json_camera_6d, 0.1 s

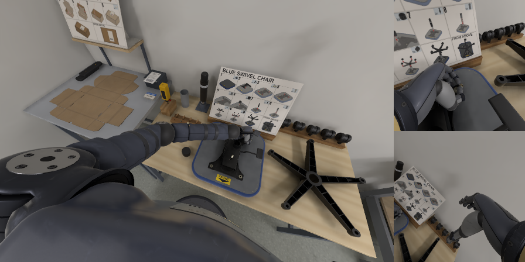R 525 -79 284, 1 23 97, 2 -97 23, 94, tips 15 -8 124, 21 101 125, 4 101 125, -13 102 122, -27 99 105. L 311 55 759, 47 66 58, -44 75 -49, 0, tips 17 -35 107, 19 -55 108, 7 -44 69, -10 -41 61, -21 -40 55. Base. Head 21 57. Camera 729, 0 -55 -84
{"right": {"position": [0.525, -0.079, 0.284], "rotation": [-1.000, -0.014, 0.012, 0.016, -0.974, 0.225], "gripper": 0.094, "thumb": [0.015, -0.008, 0.124], "index": [0.021, 0.101, 0.125], "middle": [0.004, 0.101, 0.125], "ring": [-0.013, 0.102, 0.122], "little": [-0.027, 0.099, 0.105]}, "left": {"position": [0.311, 0.055, 0.759], "rotation": [0.761, 0.023, -0.649, -0.443, 0.748, -0.493], "gripper": 0.000, "thumb": [0.017, -0.035, 0.107], "index": [0.019, -0.055, 0.108], "middle": [0.007, -0.044, 0.069], "ring": [-0.010, -0.041, 0.061], "little": [-0.021, -0.040, 0.055]}, "base": [0.000, 0.000, 0.000], "head": [0.365, 0.990]}

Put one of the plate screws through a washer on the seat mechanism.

{"right": {"position": [0.525, -0.079, 0.284], "rotation": [-1.000, -0.013, 0.012, 0.016, -0.974, 0.225], "gripper": 0.094, "thumb": [0.015, -0.008, 0.125], "index": [0.021, 0.101, 0.125], "middle": [0.004, 0.101, 0.125], "ring": [-0.013, 0.102, 0.122], "little": [-0.028, 0.101, 0.104]}, "left": {"position": [0.313, 0.055, 0.756], "rotation": [0.761, 0.023, -0.649, -0.443, 0.748, -0.494], "gripper": 0.000, "thumb": [0.018, -0.038, 0.106], "index": [0.020, -0.052, 0.107], "middle": [0.007, -0.044, 0.068], "ring": [-0.010, -0.041, 0.062], "little": [-0.021, -0.040, 0.056]}, "base": [0.000, 0.000, 0.000], "head": [0.362, 0.989]}
